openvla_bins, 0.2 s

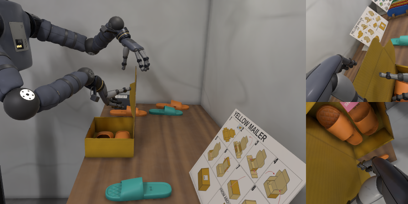R -128 -18 1163, 89 1 46, -35 67 65, 96, tips 15 -12 123, 21 104 125, 4 106 126, -12 107 122, -28 104 102. L -88 -153 1153, 3 97 23, -81 -11 57, 96, tips 15 12 123, 21 -105 125, 4 -106 125, -12 -106 122, -27 -101 104. Base. Camera 529, 4 -96 -28

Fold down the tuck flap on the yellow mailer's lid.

127 129 127 128 128 128 255 128 128 128 128 128 128 128 128 128 128 128 128 128 128 128 111 130 127 128 128 128 255 128 128 128 128 128 128 128 128 128 128 128 128 128 128 128 128 128 128
